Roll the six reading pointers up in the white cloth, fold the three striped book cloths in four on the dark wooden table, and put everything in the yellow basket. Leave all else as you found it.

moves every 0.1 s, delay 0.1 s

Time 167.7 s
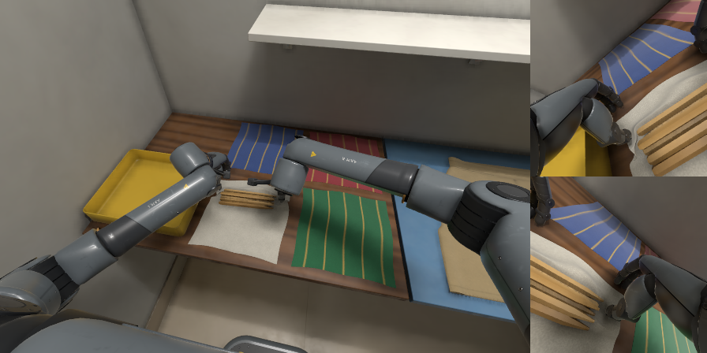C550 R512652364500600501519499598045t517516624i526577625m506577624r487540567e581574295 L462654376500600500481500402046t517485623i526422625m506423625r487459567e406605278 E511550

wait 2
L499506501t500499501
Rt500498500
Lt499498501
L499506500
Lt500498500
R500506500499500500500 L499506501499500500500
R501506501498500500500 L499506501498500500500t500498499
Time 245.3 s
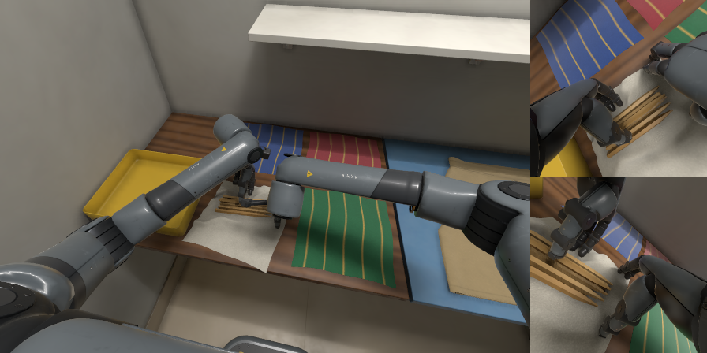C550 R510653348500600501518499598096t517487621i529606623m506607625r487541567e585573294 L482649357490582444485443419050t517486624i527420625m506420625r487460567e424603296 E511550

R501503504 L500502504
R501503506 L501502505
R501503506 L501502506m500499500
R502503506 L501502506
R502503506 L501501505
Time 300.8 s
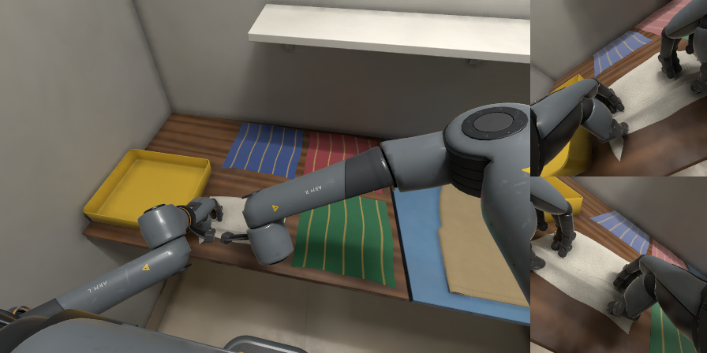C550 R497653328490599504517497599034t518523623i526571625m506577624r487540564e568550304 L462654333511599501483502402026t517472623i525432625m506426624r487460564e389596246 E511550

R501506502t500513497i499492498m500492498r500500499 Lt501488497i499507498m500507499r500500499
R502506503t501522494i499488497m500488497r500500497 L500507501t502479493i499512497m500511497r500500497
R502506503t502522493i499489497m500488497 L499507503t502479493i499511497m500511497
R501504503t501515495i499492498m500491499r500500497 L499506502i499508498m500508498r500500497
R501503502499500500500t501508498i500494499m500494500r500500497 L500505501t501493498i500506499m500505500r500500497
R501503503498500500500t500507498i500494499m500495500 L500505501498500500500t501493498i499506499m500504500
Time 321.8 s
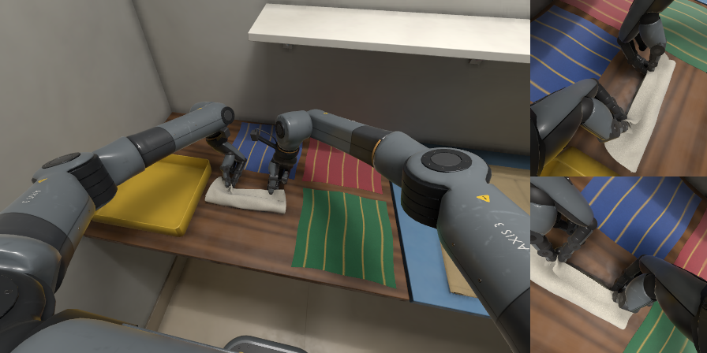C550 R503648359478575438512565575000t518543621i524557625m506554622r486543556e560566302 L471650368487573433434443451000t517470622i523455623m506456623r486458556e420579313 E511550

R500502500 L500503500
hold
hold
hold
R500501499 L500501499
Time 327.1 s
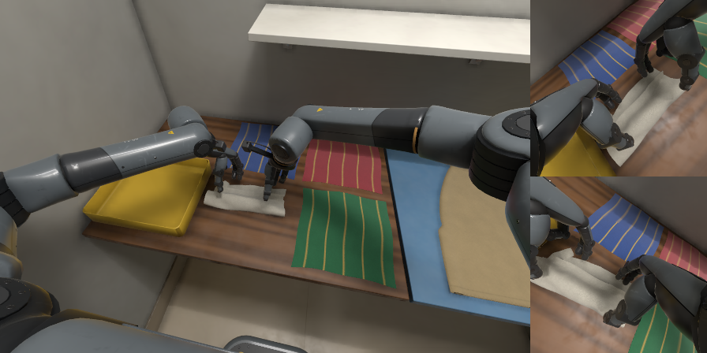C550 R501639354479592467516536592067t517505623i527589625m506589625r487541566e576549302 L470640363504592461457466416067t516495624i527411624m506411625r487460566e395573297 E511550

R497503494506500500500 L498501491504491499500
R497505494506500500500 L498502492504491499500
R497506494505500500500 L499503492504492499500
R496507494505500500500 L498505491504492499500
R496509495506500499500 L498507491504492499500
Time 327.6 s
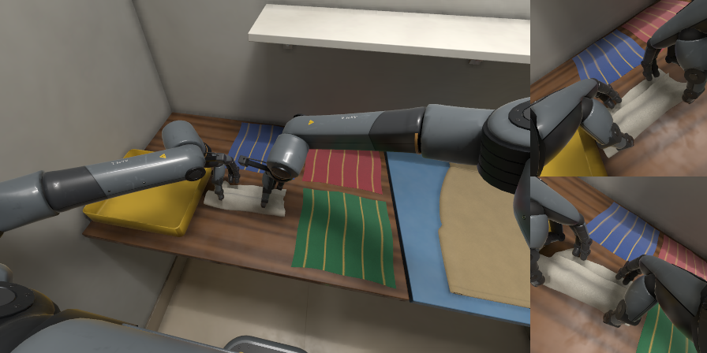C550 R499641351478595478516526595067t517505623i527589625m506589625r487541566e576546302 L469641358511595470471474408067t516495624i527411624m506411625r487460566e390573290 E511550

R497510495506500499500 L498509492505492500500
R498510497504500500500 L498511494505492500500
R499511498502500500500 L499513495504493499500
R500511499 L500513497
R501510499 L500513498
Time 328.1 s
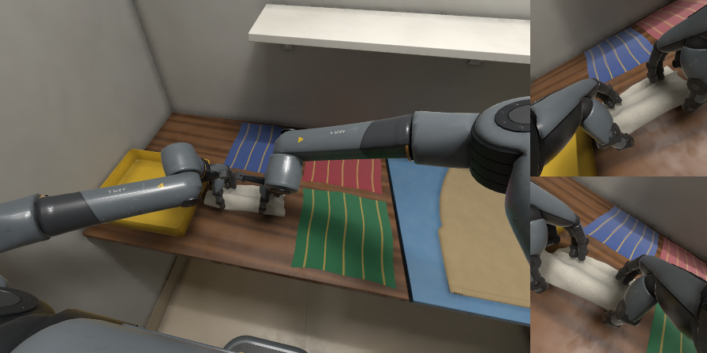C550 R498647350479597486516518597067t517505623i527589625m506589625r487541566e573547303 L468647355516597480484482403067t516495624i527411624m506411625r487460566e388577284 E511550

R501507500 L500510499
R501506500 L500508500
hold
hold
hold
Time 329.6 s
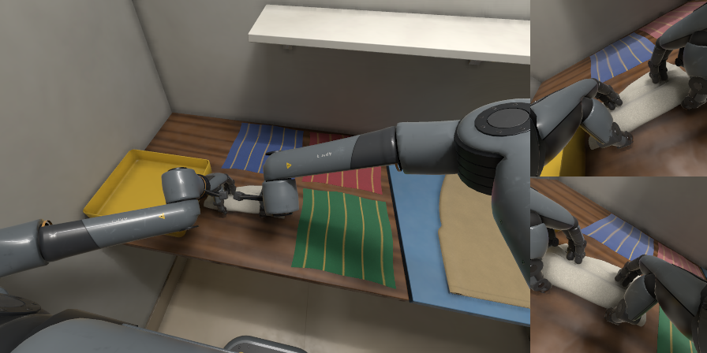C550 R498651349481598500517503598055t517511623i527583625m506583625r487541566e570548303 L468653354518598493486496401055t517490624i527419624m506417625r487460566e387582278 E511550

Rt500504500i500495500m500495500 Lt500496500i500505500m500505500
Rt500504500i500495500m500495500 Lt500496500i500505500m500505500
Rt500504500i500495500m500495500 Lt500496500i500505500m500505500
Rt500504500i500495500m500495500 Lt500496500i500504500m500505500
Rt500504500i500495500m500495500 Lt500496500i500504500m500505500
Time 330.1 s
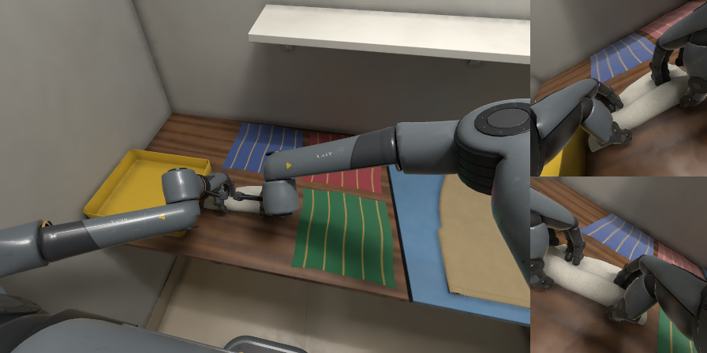C550 R498651349481598500517504598043t517516623i526575625m506576625r487541566e570548303 L468653354518598494486496401044t517485624i526426624m506422625r487460566e387582278 E511550

Rt500504500i499495500m500494500 Lt500495500i500504500m500505500
Rt500504500i499495500m500494500 Li500504500m500505500
Rt500504500i499494500m500494500 Lt500495500i500504500m500505500
Rt500504500i499494500m500494500 Lt500495500i500505500m500505500
Rt500505500i499494500m500494500 Lt499495500i500505500m500506500
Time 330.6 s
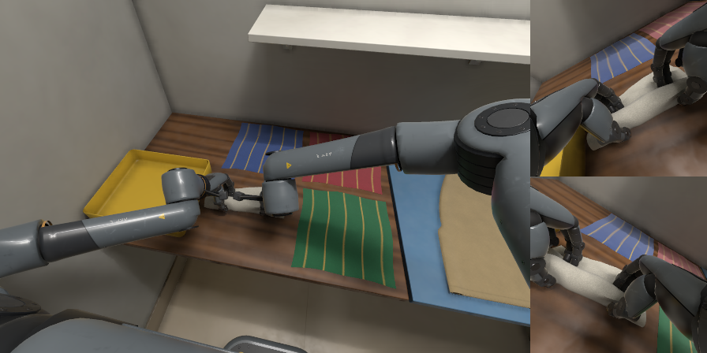C550 R498651349481598500517504598030t517521624i525567625m506568625r487541566e570548303 L468653354518598494485497401036t517482624i526430625m506428625r487460566e387582278 E511550

Rt500505500i499494500m500494500 Lt499494500i500505500m500506500
Rt500505500i499494500m500493499 Lt500494500i499506500m500506500
Rt500506500i499493500m500496499 Lt500493500i499506500m500506500
Rt500504499i499493499m500499499 Lt500497499i500503499m500507499
Rt500503499i499492499 Lt500495499i500504499m500502499
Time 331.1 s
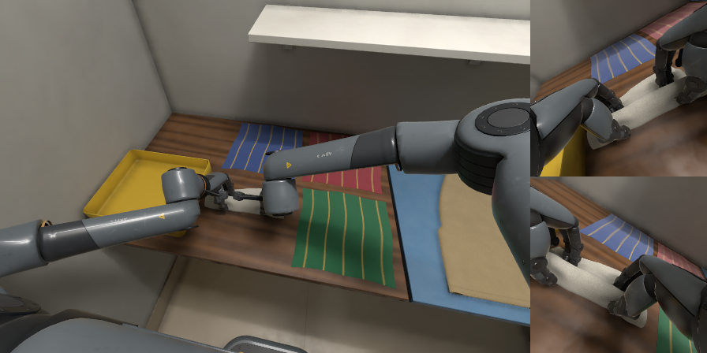C550 R498651349481598500517503598022t516523624i525561626m506562625r487541566e570548303 L468652354518598494486497401028t517479625i525435626m506434626r487460566e387582278 E511550

Rt501507499i500495498m500497499 Lt500490498i500506498m500504498
Rt501512498i499493498m500495499r500500498 Lt501487498i499507499m500504498r500500497
Rt501513497m500494498r500500497
Rt501513498 Lr500500497
R500503499500500500500r500500497 Lr500500497
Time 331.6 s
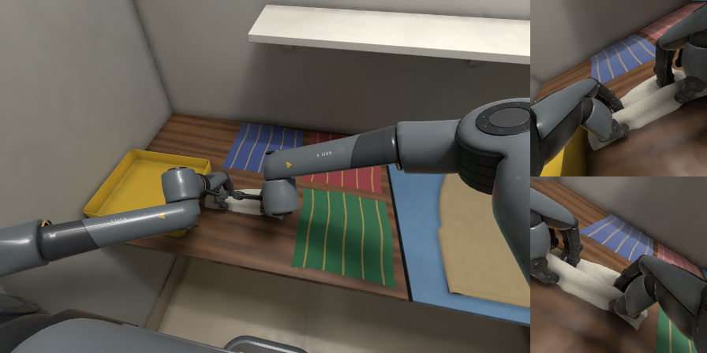C550 R498651349481598500517503598014t517528623i524557625m506559624r487541564e570548304 L468652354518598494486497401019t517474624i525438625m506437624r487460564e387582278 E511550

Ri500495498m500498500r500500497 Lt500493499m500503500r500500497
Rt501507498 Lt500492498i500505498r500500497
Rt501508498i500494498m500497500r500500497 Lm500504499r500500497
Rt501509498 Lt500491498
Lr500499498
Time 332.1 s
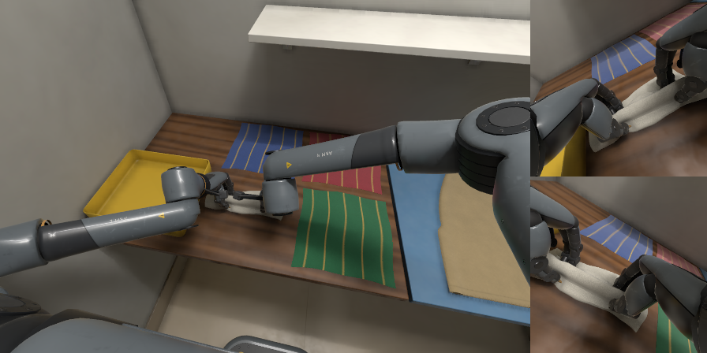C550 R498651349481598501517503598014t517527624i524558625m506558624r487541560e570548303 L468652354518598495485497401018t517473623i525439624m506438624r487460559e387582278 E511550

Rr500501498
Lr500499499
Lr500499499
Rr500501499 Lr500499499
Lr500499499
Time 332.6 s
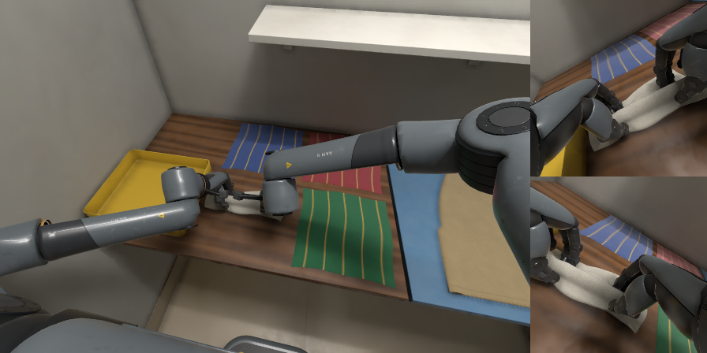C550 R498650349480598501517503598015t516526624i524558625m506558624r487542558e570548304 L468652354518598494485497401018t517473624i525438624m506438624r487458558e387582279 E511550

Lr500499499
hold
hold
hold
hold
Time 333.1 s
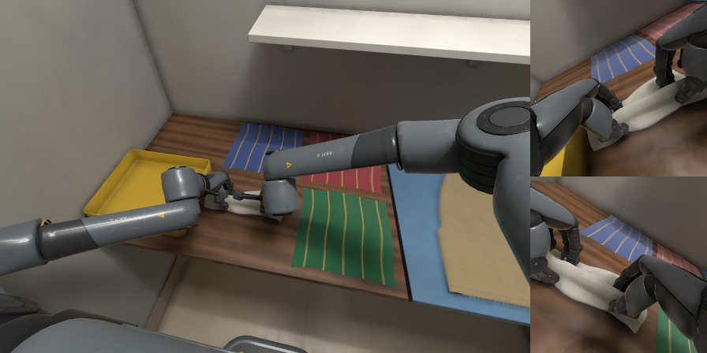C550 R498650349480598501517503598016t516526624i524558625m506558624r486542557e570548304 L468652354518598494485496401019t517474624i525438624m506438624r486457556e387582279 E511550

hold
hold
hold
hold
hold
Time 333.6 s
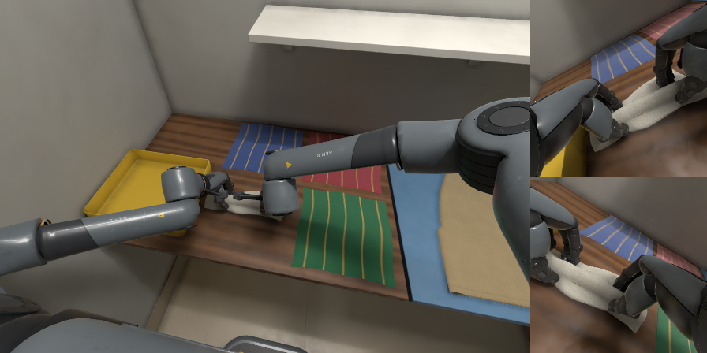C550 R498650349480598501517503598016t516526624i524558625m506558624r486542557e570548304 L468652354518598494485496401019t517474624i525438624m506438624r486457556e387582279 E511550

hold
hold
hold
hold
hold
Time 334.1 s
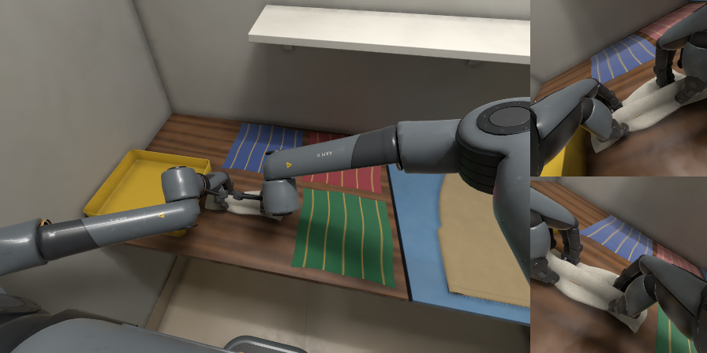C550 R498650349480598501517503598016t516526624i524558625m506558624r486542557e570548304 L468652354518598494485496401019t517474624i525438624m506438624r486457556e387582279 E511550

hold
hold
hold
hold
hold
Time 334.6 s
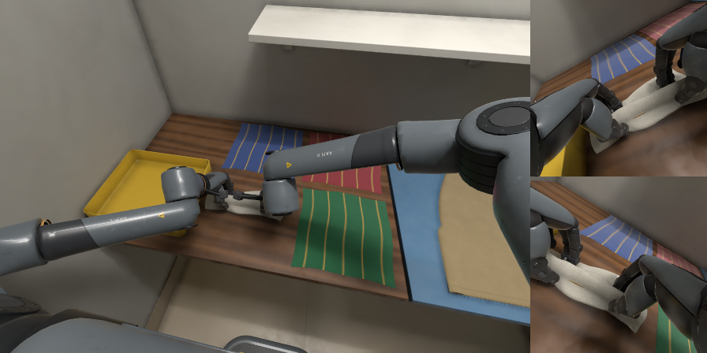C550 R498650349480598501517503598016t516526624i524558625m506558624r486542557e570548304 L468652354518598494485496401019t517474624i525438624m506438624r486457556e387582279 E511550

R500503500 L499503500500500500500
R500501500501500499500 L499502500501500500500
R500498500502500499500 L500499500502500500500
R500494500502500499500 L500495500503500499500
R500491500503500499500t501510498 L499491500505500499500m500504499
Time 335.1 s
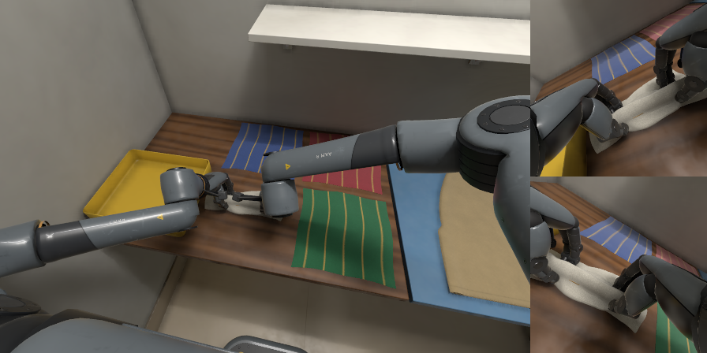C550 R498650349481598503517501598015t516526624i524557625m506558624r486542557e570547303 L468651354518598495485498401019t517473624i525438624m506437624r486457556e386581277 E511550

R500489499505499499500t501507499i500496499 L500489499505500499500
R500489499506499499500t501504499m500499500r500500501 L500489499505500499500t501495499i500503500m500502500r500500501
R500490499506500499500r500499502 L500489500506501499500
R500490499506500499500r500499503 L500489500507500499500t500499500r500501502
R499490499506500499500 L500490499507500499500t500499500r500501502
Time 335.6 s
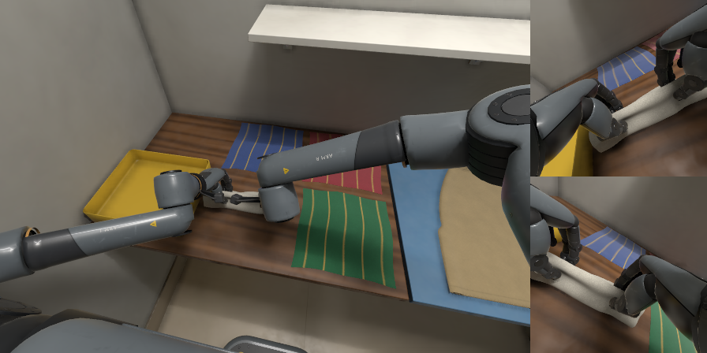C550 R498644349483598512516491598009t517531623i524555625m506557624r487542558e570544303 L468645354520598505485508402012t517469623i525440625m506440624r486457557e384581274 E511550

R499490499506500499500r500500502 L500490499507500498500t500498500m500501500r500501503
R500491499507500499500 L499491499507500499500
R500491499507500498500 L499491500507500499500m500501500
R500492500507500498500 L500492500507500499500i500503500e498502492
R500492500507500499500 L500492500507500499500t500497499
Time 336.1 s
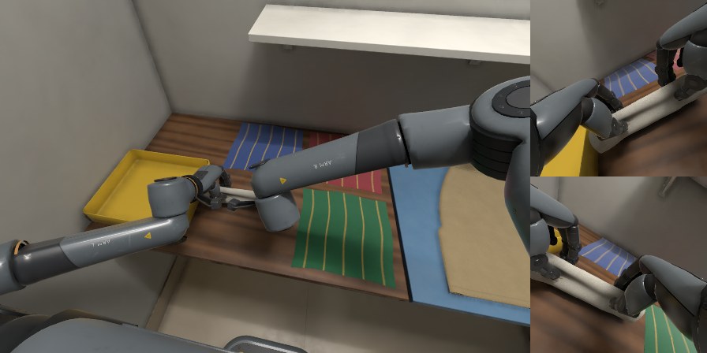C550 R498639349485596524516479596009t517531623i524555625m506557624r487542561e570541303 L468640354522596518485522404012t517469623i525441625m506440624r487459560e383582268 E511550

R500493499506500499500 L500492499506500499500r500500501
R500493499506500499500 L500493499506499498500i500504499m500502500
R500494500506500499500 L500493500507499499500t500496500
R500495500506500499500 L499495500506500499500
R500496500505500499500 L500496500504500499500
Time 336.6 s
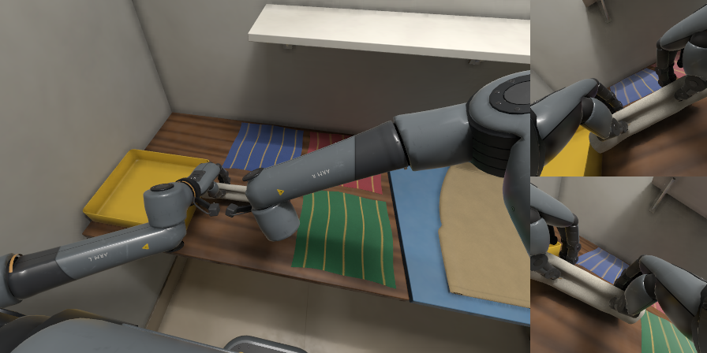C550 R498634349487592536515466593009t517531623i524555625m506557624r487542561e568540303 L468636354524592530486534407012t517470624i524442625m506441625r487459561e383585262 E511550

R500498499503500499500 L500498500503500499500t501494499i500504499m500502499
R500499499 L500498500
R500499500501500500500 L500499500501500500500i500505498m500503499
hold
Li500505499
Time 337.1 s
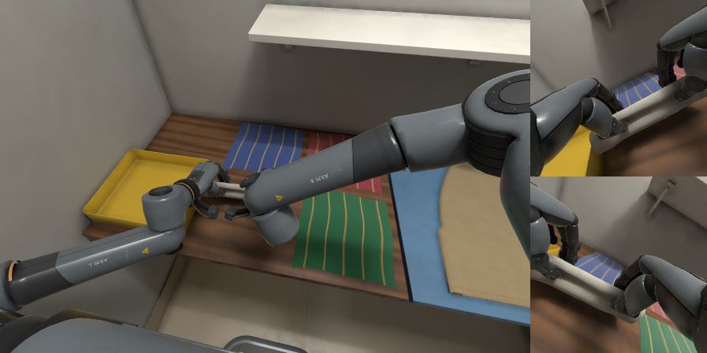C550 R498634349487591539515463592009t517531623i524555625m506557624r487542561e567540303 L468635354525591533486537408011t517470624i524442625m506442624r487459561e383586261 E511550

hold
hold
hold
Lt501493498
hold
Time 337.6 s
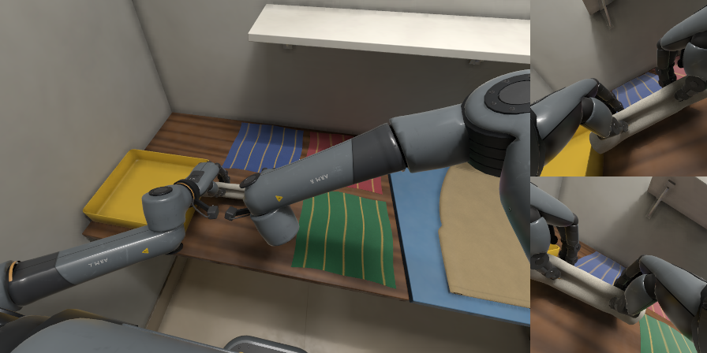C550 R498634349487591539515463592008t517531623i524555625m506557624r487542561e567540303 L468635354525591533486537408011t516470624i524442626m506442625r487459561e383586261 E511550

hold
hold
hold
hold
hold
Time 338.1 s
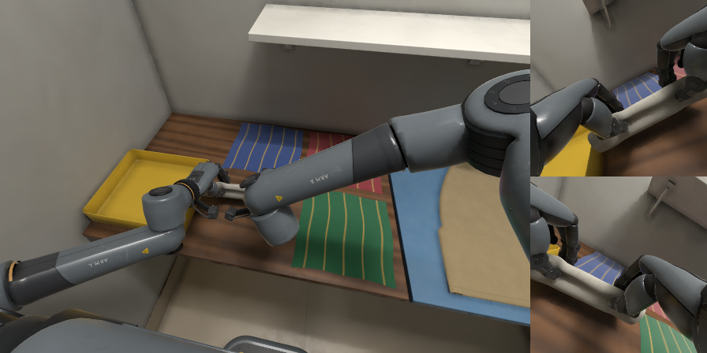C550 R498634349487591539515463592009t517531623i524555625m506557624r487542561e567540303 L468635354525591533486537408010t517469624i524443626m506442624r487459561e383586261 E511550

hold
hold
R500500499499500500500 L500500499
L500500499499500500500
R500499499499500500500 L500499498498500500500
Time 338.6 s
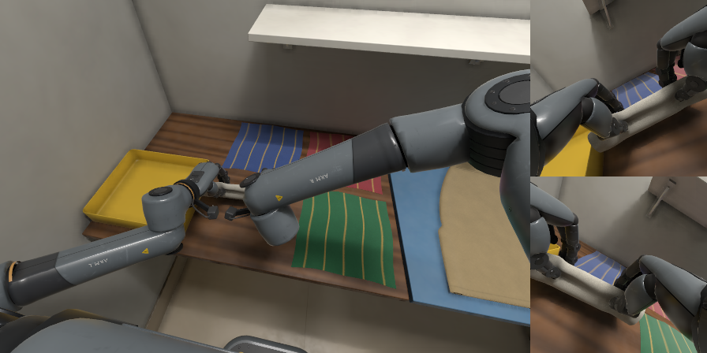C550 R498634349487592538515464592009t517531623i524555625m506557624r487542561e567540303 L468635354525591533486537408010t517469624i524443626m506442624r487459561e383586261 E511550

R500499498498500501500 L500499498498500501500
R500499497497500501500 L500499498498500501500
R500500497497500500500 L500499498497500500500
R499499498497500500500 L500500497497500500500
R499499498497500501500 L499500497497501501500
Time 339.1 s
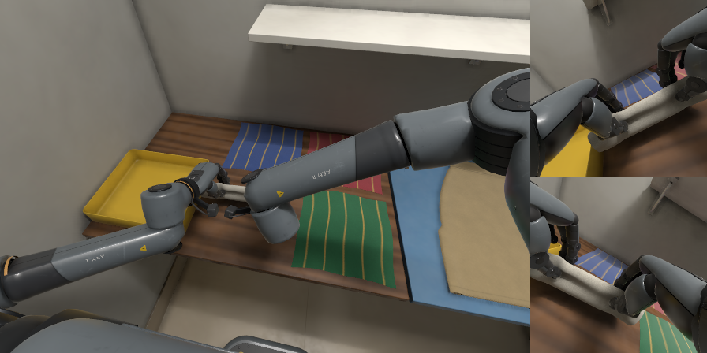C550 R497634348487593534515468593008t517531623i524555625m506557624r487542561e568539303 L468635353524593529486533406010t517469624i524443626m506442624r487459561e382584262 E511550

R499499498497500501500 L500500497496501501500
R500500497496500501500 L500499496496500501500
R500499497495500501500 L500499496496500501500
R499499496495500501500 L500500497495500501500
R499499497495500501500 L500499497495500501500
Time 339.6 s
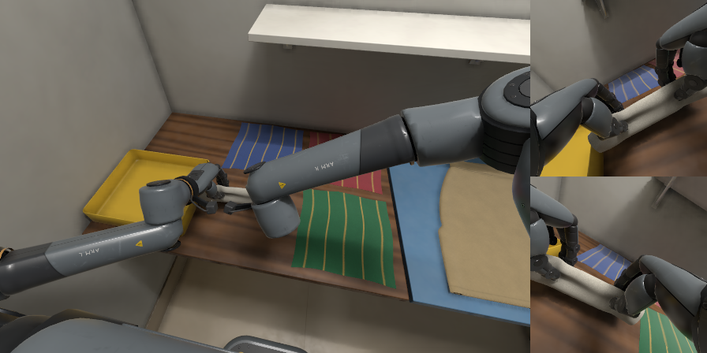C550 R497633346485595527516475596009t517531623i524555625m506557624r487542561e570538303 L467635351522595522485526404010t517469624i524443626m506443624r487459561e381580265 E511550

R500500497495500501500 L500499496495500501500
R500500497495500501500 L500500496494500501500
R499500497494500501500 L500499497494501501500
R499499497494500501500 L500499497494501501500
R499499498494500501500 L500500498494500501500
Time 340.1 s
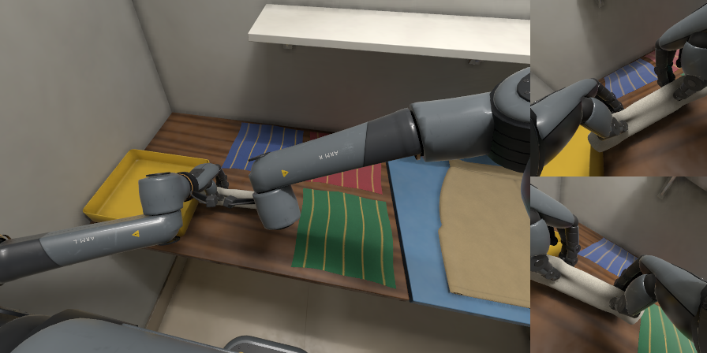C550 R497634344484597518517485598009t517530623i524555625m506557624r487542561e571537302 L467635349521597512485515402010t517469624i524443626m506443624r487459561e380575268 E511550

R500500498495500501500 L500500498495500501500
R500500498495500501500 L500499498495500501500
R500500498494500501500 L500500498494500501500
R500500499494500501500 L500500498494500501500e500491509
R500500499494500501500 L500500498494500501500
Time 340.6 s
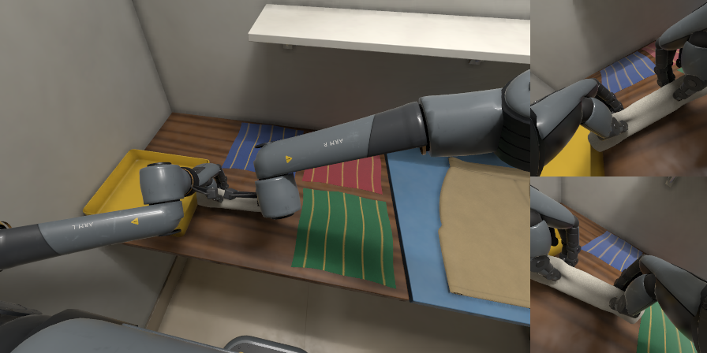C550 R497633343482598507517496598009t517530623i524555625m506557624r487542561e573536302 L467635348520598501485504401010t517469624i524443626m506443624r487459561e380572272 E511550

R500501499494500502500 L500500499494501501500
R500501499494500502500 L500501499494501501500
R500502499495500501500 L500502499495500501500
R500502500495500501500 L501502499495500501500
R499502500494500501500 L500503499494500501500
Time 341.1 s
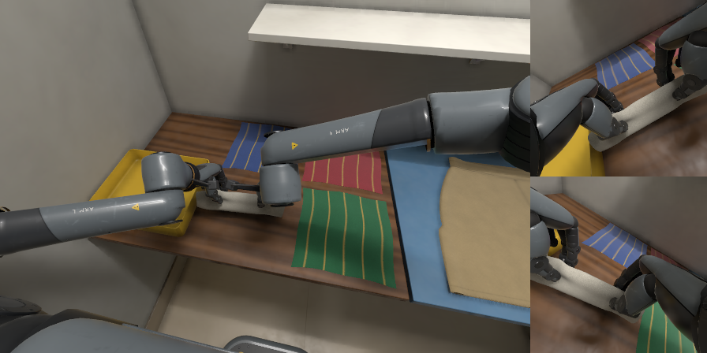C550 R496634342480598497517506598009t517530623i524555625m506557624r487542561e575537301 L467635347518598491485494401010t517469624i524443626m506443624r487459561e381569276 E511550

R500502500494500501500 L500503500494500501500
R500503500494499501500 L500503500494500501500
R500503500495500501500 L501503501495500501500
R501504502496500501500 L501504503496501501500
R501505505496500501500 L501505504496501501500
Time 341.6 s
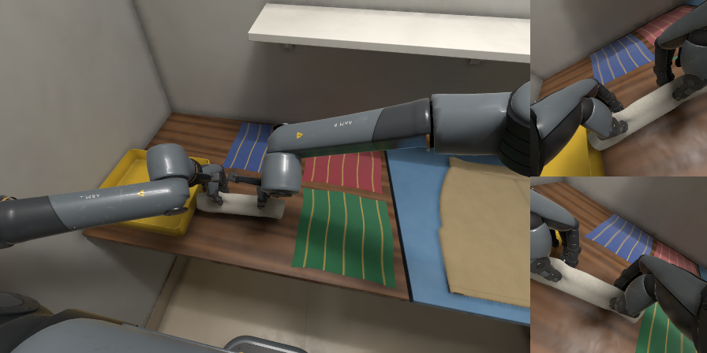C550 R496636342479597487517517597009t517530623i524555625m506557624r487542561e576539301 L467637347517597481485483403010t517469624i524443626m506443624r487459561e382569279 E511550

R502506508497500501500 L502506507497500501500
R502507510497500501500 L502506510497500500500
R503507511 L503506511498500500500
R503505511 L502505511
R503504511 L502504511
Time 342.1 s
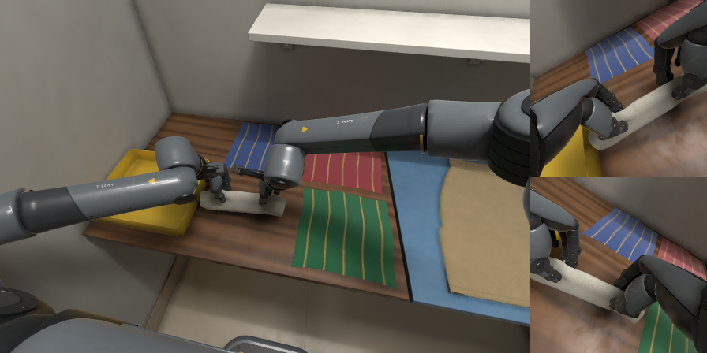C550 R497639346478596482516522596009t517530623i524555625m506557624r487542561e576543301 L468641351516596475485478404010t517469624i524443626m506443624r487459561e385572283 E511550

R502503511 L502503512501500500500
R502503512501500500500 L503503512
R503503512 L503503512501500500500
R503504512501500500500 L503503512501500500500
R502504511502500500500 L502503511502500500500
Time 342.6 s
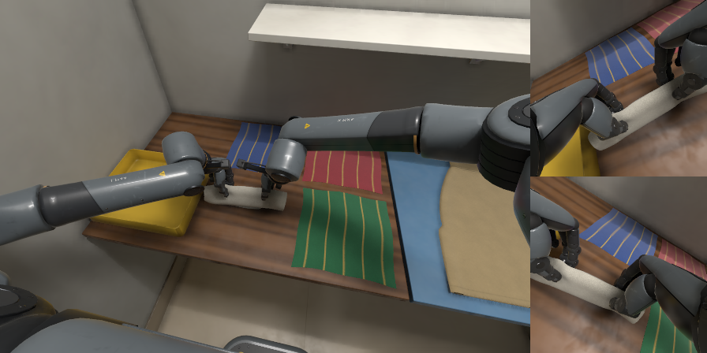C550 R499641354478596483516521596009t517530623i524555625m506557624r487542561e575546302 L469643359516596477485479403010t517469624i524443626m506443624r487459561e389576288 E511550

R502503511503500500500 L502503511503500499500
R502503510503500499500 L502503510503500499500
R502503509503500499500 L502503510503500499500
R502503509503500499500 L502504509503500500500
R502503508503500500500 L502503507504499500500
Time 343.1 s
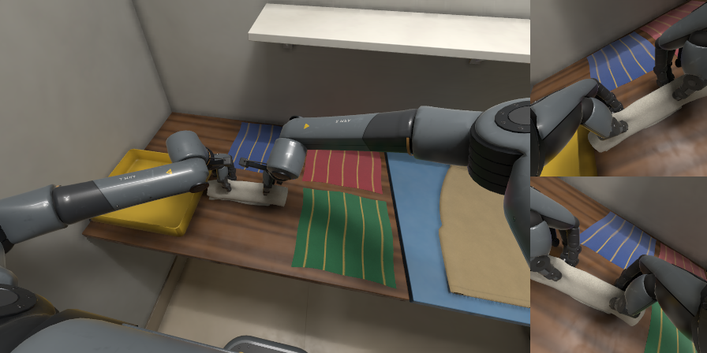C550 R500643359479597487516516597009t517530623i524555625m506557624r487542561e574547302 L470644364517597481485483403010t517469624i524443626m506443624r487459561e391578289 E511550

R501503506503500500500 L501503505504499499500
R501503504504500499500e495496502 L501503504503500499500
R501502503504500499500e496496501 L500503503503500500500
R500502502503500500500 L500503502503500500500
R500503501503501500500 L500503502503500499500
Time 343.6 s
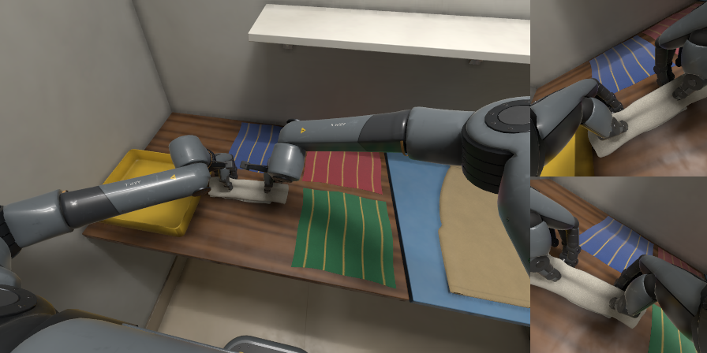C550 R500645362480598493516510598009t517530623i524555625m506557624r487542561e572548303 L471647367517598487485489402010t517469624i524443626m506443624r487459561e392581289 E511550

R501503501 L501502502503500499500
R500502501502500499500 L500502501503500500500
R500502501502500499500 L500502500502500500500
L500502500
R500501500501500500500 L500502500501500499500t500494499
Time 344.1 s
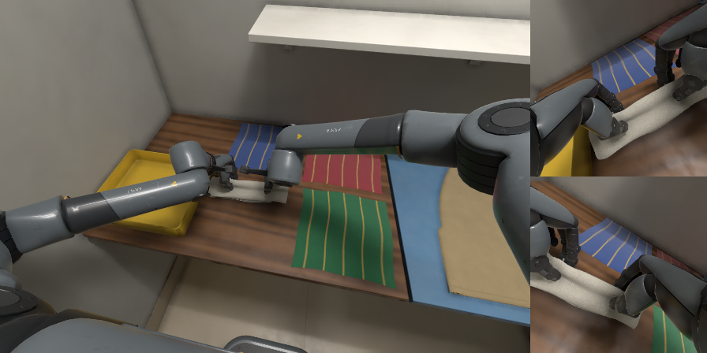C550 R500647363480598497517506598009t517530623i524555625m506557624r487542561e571548303 L471648368518598491485494401010t517469624i524443626m506443624r487459561e392583287 E511550

R500501500501500500500
hold
Lt500493498i500505498m500502499
Lm500503499r500500499
Lt501492498i500506498
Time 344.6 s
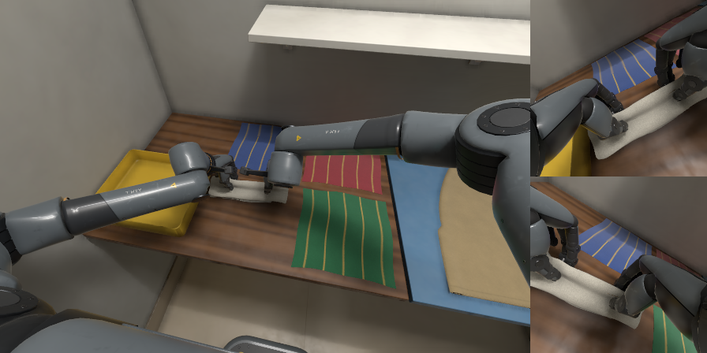C550 R500647363480598498517505598009t517530623i524555625m506557624r487542561e570548303 L471648368518598492485495401010t517469624i524443625m506443624r487459561e392583287 E511550

Lt501491498r500500498
Lt501490498m500504499r500499498
Li499507498r500499498
Lr500499498
Lr500500498
Lr500500498
Lt501490497
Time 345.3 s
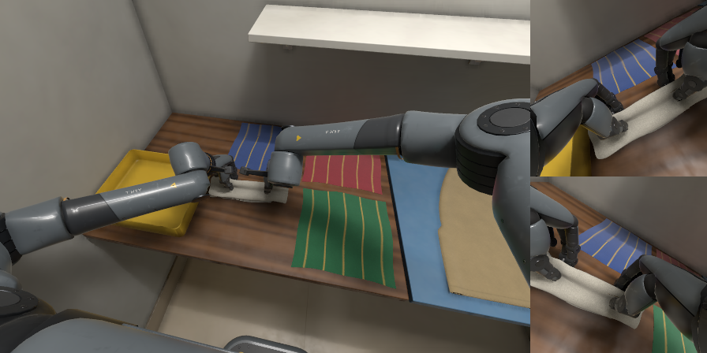C550 R500647363480598498517505598009t517530623i524555625m506557624r487542561e570548303 L471648368518598492485495401010t517469624i524443626m506443625r486457558e392583287 E511550

hold
hold
hold
R500500498503500500500 L500501498503500500500
R499499496505500499500 L500500496506500500500
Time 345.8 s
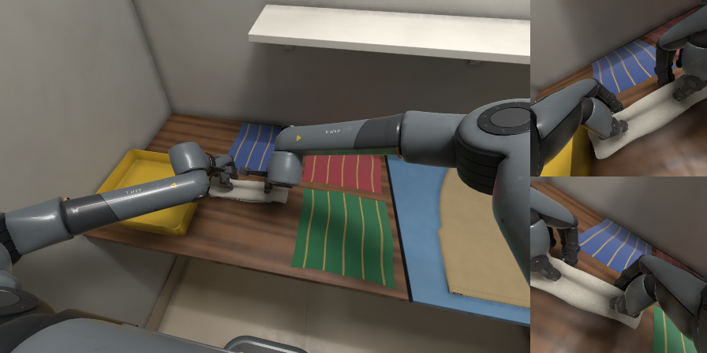C550 R500647363480598499517505598009t517530623i524555625m506557624r487542561e570548303 L471648368518598492485495401010t517469624i524443626m506443625r486458556e392583287 E511550

R499498494507499498500 L499499494507499499500
R498498493508499498500 L499499493508499498500
R498498494507500499500 L499499494508500499500e494504488
R498498495506500499500 L499499495506500499500
Rt500498500i500504500m500505500r500499502 L500499497503500499500t500497499i500500499m500498499r500500502
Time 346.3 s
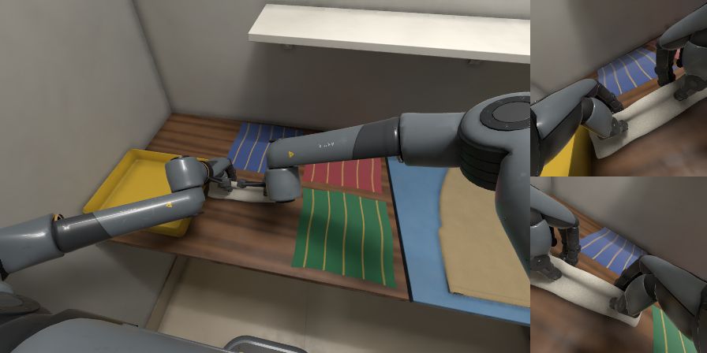C550 R500646360482598511516492598008t517531623i524555625m506557624r487542561e570546303 L470647365519598505485508401010t517469624i524443626m506443625r486458556e390585281 E511550

Rt500490501i502516501m500515501r500499504 Lt500509500i501487500m500486500r500502506
R500500500t500484501i502524501m500522501r500499505 Lt500517500i502480500m500479500r500501507
Rt500485500i502520500m500518500 Lt500518500i502480499m500481500r500500507
Ri501512499r500500502 Lt500511500r500501505
Rr500500501
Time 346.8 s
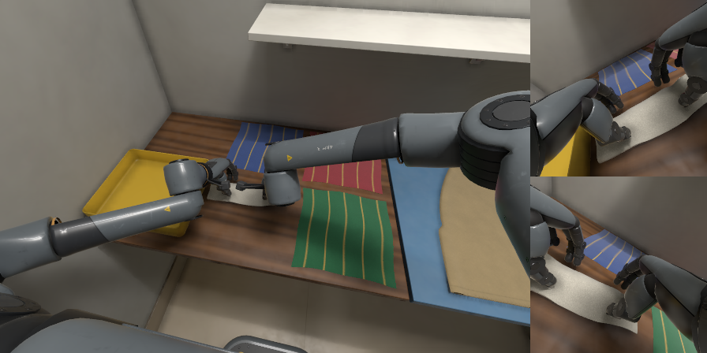C550 R500645360483598513516490598045t517516624i526577625m506578625r487540566e570546303 L470647365520598507485510402045t517484624i526423625m506422625r487459564e389585279 E511550

Li500498500
hold
hold
R500499500
R500497500 L500498500
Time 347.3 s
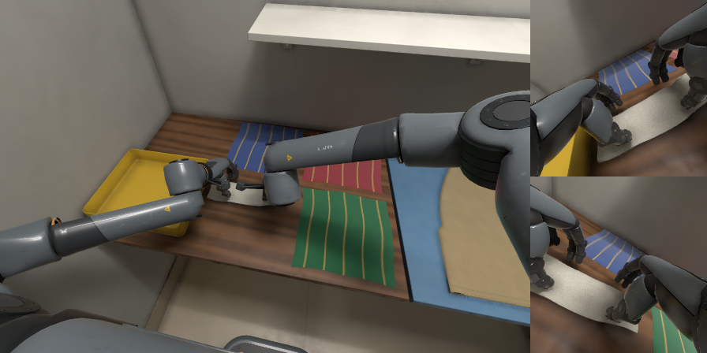C550 R500645360483598513516490598050t517514623i527580625m506580624r487540567e570546303 L470647365520598507485510402050t517486624i527420625m506420625r487460566e389585279 E511550

R500494499 L500494500
R500490499 L500490499
R500486500 L500487499
R500484500 L501485499
R501485499 L500485500
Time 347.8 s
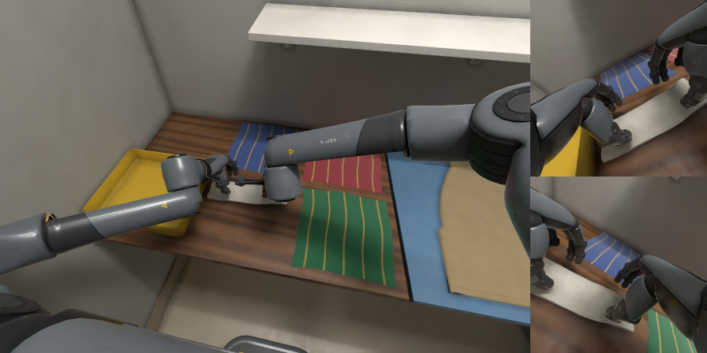C550 R500639360483598513516490598050t517513623i527580625m506580624r487540567e571542303 L470641365520598507485510402050t517486624i527420625m506420625r487460566e388582280 E511550

R503486499 L499485500
R504485500 L498485500
R505485499 L498485500
R506486499 L498486500
R505490498 L498489500
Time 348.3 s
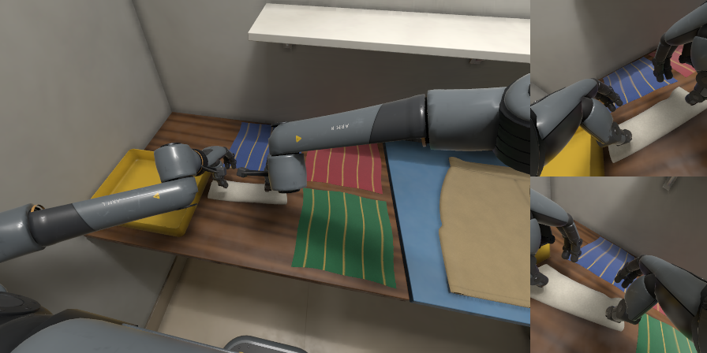C550 R502632359483598513516490598050t517513623i527580625m506580624r487540567e574537302 L469634365520598507485510402050t517486624i527420625m506420625r487460566e386578280 E511550

R504493499 L498493500
R502497500 L499497500
hold
hold
hold
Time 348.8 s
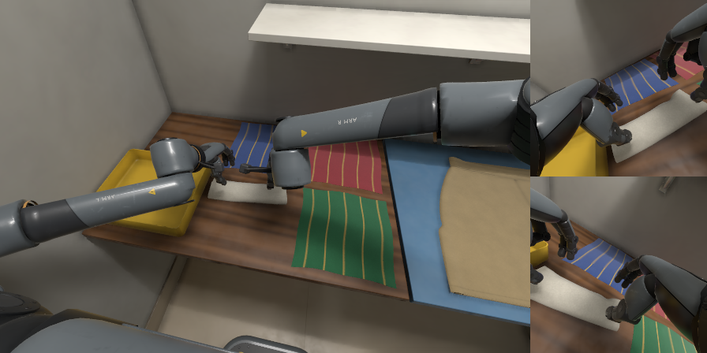C550 R503630359483598513516490598050t517513623i527580625m506580624r487540567e576535301 L469631365520598507485510402050t517486624i527420625m506420625r487460566e385576280 E511550

hold
hold
hold
hold
hold
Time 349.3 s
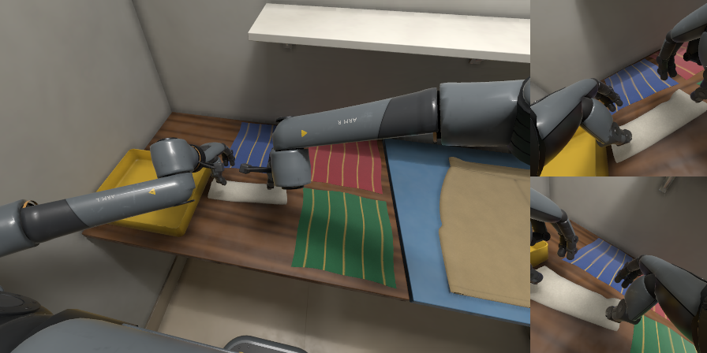C550 R503630359483598513516490598050t517513623i527580625m506580624r487540567e576535301 L469631365520598507485510402050t517486624i527420625m506420625r487460566e385576280 E511550

hold
hold
hold
hold
B498500500
